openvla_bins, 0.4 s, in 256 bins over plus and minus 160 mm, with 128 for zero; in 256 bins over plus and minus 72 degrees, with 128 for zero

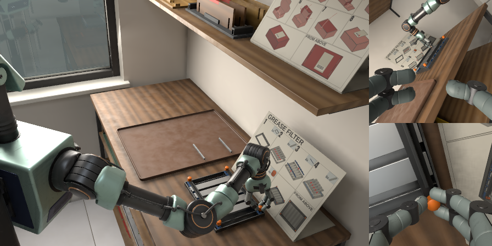R 276 308 1266, 15 86 49, 98 -20 6, 2, tips 0 -10 144, 12 7 145, -12 11 146. L -424 147 1359, 95 20 -25, -22 97 -9, 33, tips 0 26 129, 12 -24 130, -12 -24 130. Base. Camera 974, 2 -85 -53

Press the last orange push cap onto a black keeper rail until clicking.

128 121 124 129 129 127 15 128 118 131 128 134 129 128 140 132 129 128 128 128 128 128 66 128 128 128 128 128 128 128 128 128 128 128 128
